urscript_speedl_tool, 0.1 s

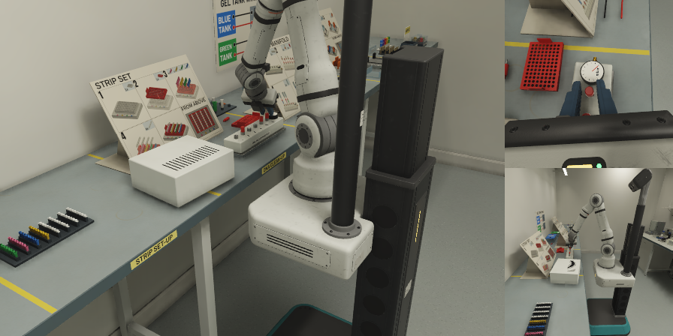R 39 527 1542, 25 74 62, 92 1 -38, 22. Base. Camera 1463, -1 43 90, 100 2 0

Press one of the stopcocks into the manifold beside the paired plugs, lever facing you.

speedl(in_tool([0.010, -0.001, -0.007, 0.00, 0.00, 0.00]), a=5)
rq_move(193)
set_base([0.000, 0.000, 0.00])
